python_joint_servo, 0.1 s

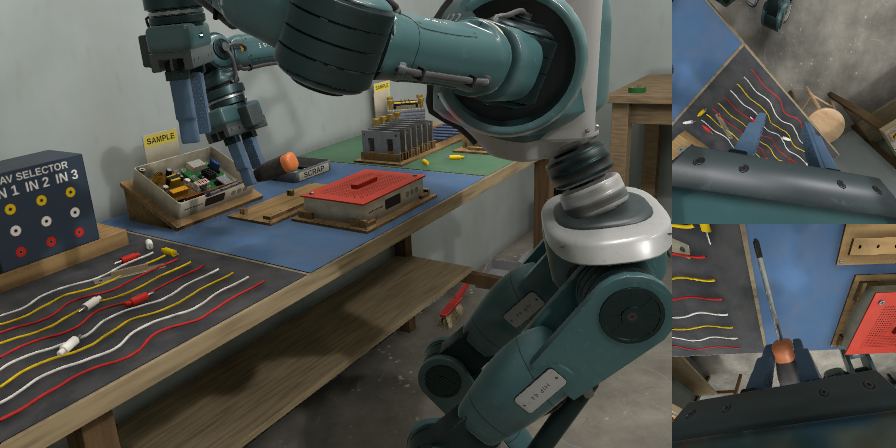R joints 94 5 -92 68 -69 92 -102, 454 46 124, -28 10 -95, -25 -97 -3, 26. L joints 110 63 -85 102 -75 110 -127, 419 320 255, -1 -1 -100, -18 98 -1, 50. Torso joints 292. Base. Camera 79 1045 376, 22 -92 -31, -97 -21 -8
right.servo_j([1.637, 0.082, -1.599, 1.188, -1.199, 1.609, -1.779])
right.gripper.move(0.026)
left.servo_j([1.921, 1.092, -1.489, 1.776, -1.306, 1.922, -2.220])
left.gripper.move(0.050)
torso.move(0.292)
base.move(0.000, 0.000, 0.000)

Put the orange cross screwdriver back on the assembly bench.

right.servo_j([1.663, 0.025, -1.650, 1.164, -1.233, 1.604, -1.994])
right.gripper.move(0.020)
left.servo_j([1.928, 1.087, -1.485, 1.768, -1.301, 1.931, -2.221])
torso.move(0.288)
